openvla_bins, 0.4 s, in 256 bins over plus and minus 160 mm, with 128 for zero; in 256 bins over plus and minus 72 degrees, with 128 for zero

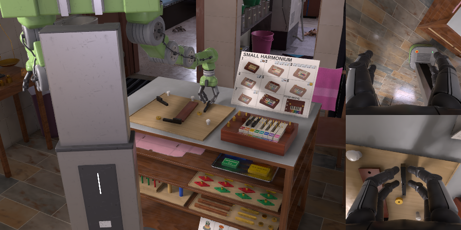R 197 -81 2117, 3 89 45, 94 13 -33, 16, tips 18 -16 147, 18 16 147, -18 18 147, -18 -17 147. L -643 -134 1875, 3 89 45, 100 -4 0, 126, tips 18 74 147, 18 -74 147, -18 -74 147, -18 74 147. Base. Camera 1715, -4 -89 -45

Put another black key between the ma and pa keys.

128 134 132 128 127 127 12 128 128 128 128 128 128 128 127 128 128 128 128 128 128 128 128 128 128 255 128 128 128 128 128 128 128 128 128 128 128 128 128 128 128
